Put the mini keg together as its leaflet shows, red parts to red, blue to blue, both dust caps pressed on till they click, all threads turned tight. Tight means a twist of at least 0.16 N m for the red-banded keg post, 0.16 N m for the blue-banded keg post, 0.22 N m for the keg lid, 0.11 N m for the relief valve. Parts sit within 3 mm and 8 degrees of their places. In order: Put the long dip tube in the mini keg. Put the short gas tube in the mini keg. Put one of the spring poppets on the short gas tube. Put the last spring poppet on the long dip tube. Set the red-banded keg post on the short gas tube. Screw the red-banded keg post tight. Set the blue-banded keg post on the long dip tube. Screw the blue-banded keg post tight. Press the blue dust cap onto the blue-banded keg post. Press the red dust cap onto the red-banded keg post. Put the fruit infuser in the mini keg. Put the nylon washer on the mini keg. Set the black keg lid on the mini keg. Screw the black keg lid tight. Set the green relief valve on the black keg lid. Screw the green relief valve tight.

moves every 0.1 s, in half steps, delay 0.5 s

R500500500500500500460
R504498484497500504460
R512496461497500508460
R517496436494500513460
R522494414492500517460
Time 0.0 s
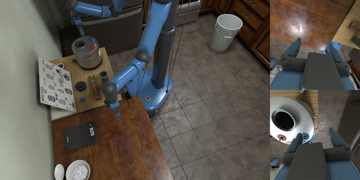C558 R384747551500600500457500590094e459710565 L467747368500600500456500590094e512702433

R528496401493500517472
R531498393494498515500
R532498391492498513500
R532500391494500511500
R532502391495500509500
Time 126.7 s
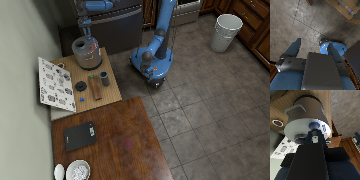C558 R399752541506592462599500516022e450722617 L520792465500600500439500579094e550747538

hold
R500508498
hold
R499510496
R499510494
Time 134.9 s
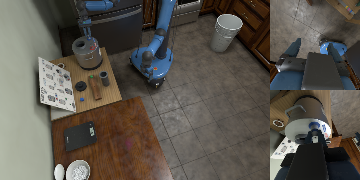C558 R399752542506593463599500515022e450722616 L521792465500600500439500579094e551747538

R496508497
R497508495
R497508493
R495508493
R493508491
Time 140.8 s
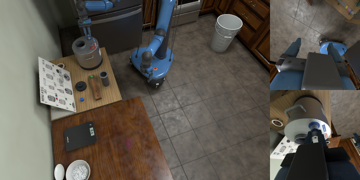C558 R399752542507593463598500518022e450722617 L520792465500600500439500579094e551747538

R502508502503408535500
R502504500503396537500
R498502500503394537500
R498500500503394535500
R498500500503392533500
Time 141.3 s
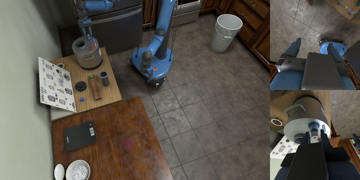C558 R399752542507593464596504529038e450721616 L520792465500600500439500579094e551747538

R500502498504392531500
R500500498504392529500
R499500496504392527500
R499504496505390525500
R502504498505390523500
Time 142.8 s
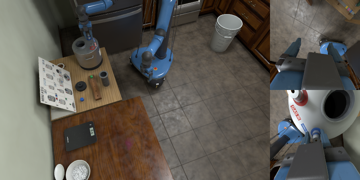C558 R400755542502600492406499465038e450709606 L520792465500600500439500579094e551747538

R500506502502406500500
R500502500500450500500
hold
hold
R500498500500500500462
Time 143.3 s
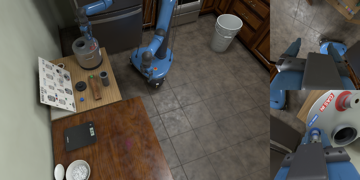C558 R400757543501600500485500401038e450706604 L520792465500600500439500579094e551747538

hold
hold
R500500502
hold
hold
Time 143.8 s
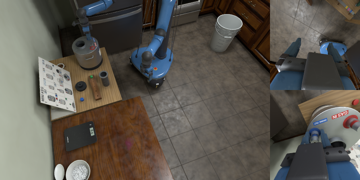C558 R400758543500600501518501402038e450705604 L520792465500600500439500579094e551747538

R500500498498504500500
R500500498500540500500
R500500498500586500500
R500500500500610502500
R500500500500616502500
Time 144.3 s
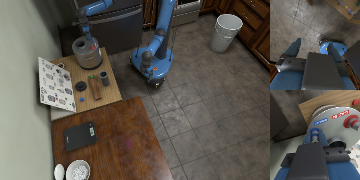C558 R400758543500600501518501402028e450705604 L520792465500600500439500579094e551747538

R502500502502618500500
R502500502502618500500
R504500503502618500500
R503500505502618500500
R505500505502616500500
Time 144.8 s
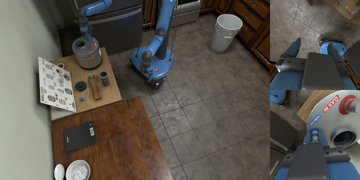C558 R400758543500600500454501411028e450705604 L520792465500600500439500579094e551747538

R505500505502616500500
R507500505502618500500
R507500505502618500500
R509500505502616500500
R510500503502616498500
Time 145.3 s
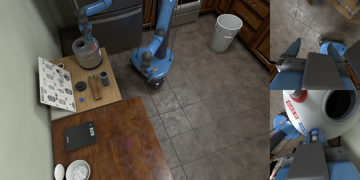C558 R399758542501600500400501503028e450705604 L520792465500600500439500579094e551747538

R512500504502616498500
R512500502502618498500
R512500502502618498500
R510500499502616498500
R510500497502616498500
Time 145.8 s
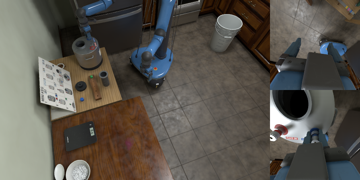C558 R398758543500600499459500591028e450706605 L520792465500600500439500579094e550747538

R510500497500616498500
R509500495500616498500
R509500495500616498500
R507500495500616500500
R507500495500614500500
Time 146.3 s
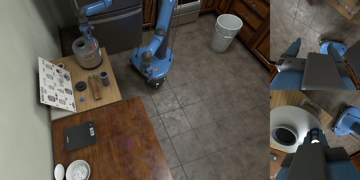C558 R399758544500600500565500576028e450706605 L520792465500600500439500579094e550747538

R505500495500576500500
R505500495500530500500
hold
hold
R500500498500500500500
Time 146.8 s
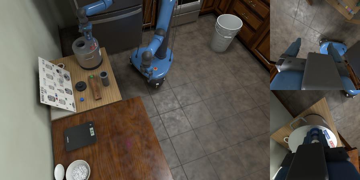C558 R399758544500600501597500476028e450706605 L520792465500600500439500579094e551747538

hold
hold
hold
R500500500500500500500
hold
hold
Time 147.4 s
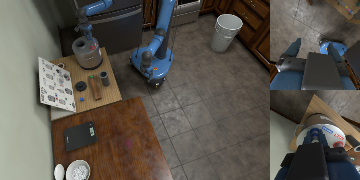C558 R399758544500600501588500453028e450706605 L520792465500600500439500579094e551747538

hold
hold
R500500500500500500510
hold
hold
hold
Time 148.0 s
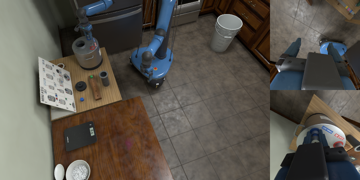C558 R399758544500600501588500452028e450706605 L520792465500600500439500579094e551747538

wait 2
R500498500500478500500
R503498496500438500500
R505500495500410500500
R502500498500398500500
R500498500500392498500
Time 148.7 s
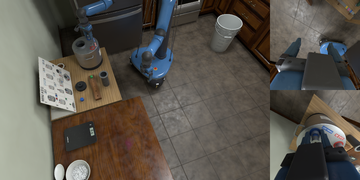C558 R399758544500600501588500452038e450706605 L520792465500600500439500579094e551747538

R500498500498388498500
R500498500498388498500
R500500502500388500500
R500498500500388500500
R502500500500388498500
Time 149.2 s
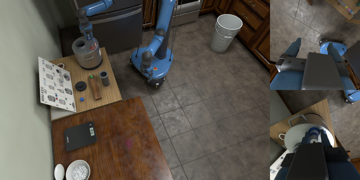C558 R400758543500600501595499532038e450705604 L520792465500600500439500579094e551747538

R500500500498388498500
R500500502498388500500
R500498502500390500500
R500498500500388500500
R500498500500388500500
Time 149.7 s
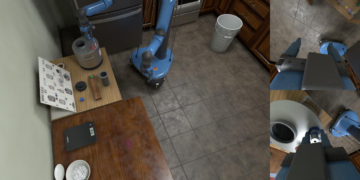C558 R400758543501600501517499598038e450705604 L520792465500600500439500579094e551747538

R502500500500388498500
R502500500500388498500
R500500500498388500500
R500500502498388500500
R500498502500388500500
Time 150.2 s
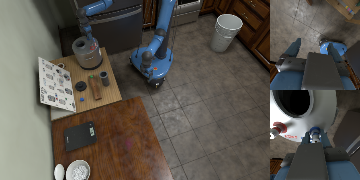C558 R400758543500600501422500563038e450706604 L520792465500600500439500579094e551747538

R500498500500388500500
R502500500500388500500
R500500500500400500462
R500500500500440498500
hold
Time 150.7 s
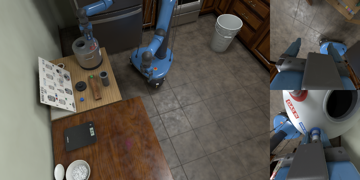C558 R400758543500600501408500461038e450706604 L520792465500600500439500579094e551747538

hold
hold
hold
R502498502500512500500
R502498502500552502500
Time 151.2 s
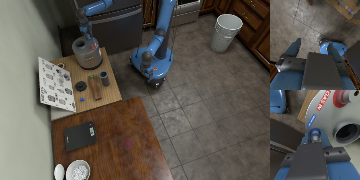C558 R400758543501600501454501411029e450705604 L520792465500600500439500579094e551747538

R502498502500592502500
R502498502502610500500
R502498502502614500500
R503498505502614500500
R503498505502614500500
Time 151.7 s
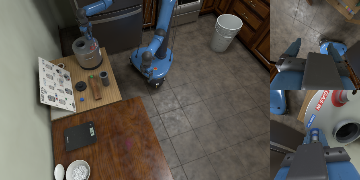C558 R400758543501600500439501420028e450706604 L520792465500600500439500579094e551747538

R505498505502614500500
R505498505502614500500
R507498505502612500500
R508498503502612500500
R508498503502614500500
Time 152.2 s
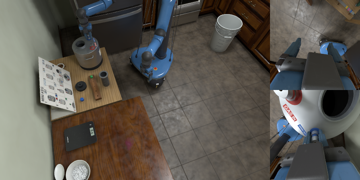C558 R399758543501600500401501514028e450705604 L520793465500600500439500579094e551747538

R510498503502614500500
R510498501502612498500
R510498501502612498500
R510498501502614498500
R510498499502614498500
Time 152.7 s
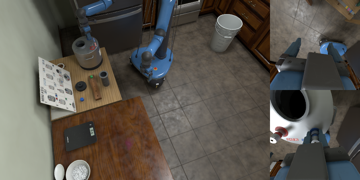C558 R399758543500600500465500594028e450706605 L520792465500600500439500579094e550747538

R508498499502612498500
R508498497502612498500
R508498497502614500500
R507498497500614500500
R507498497500612500500
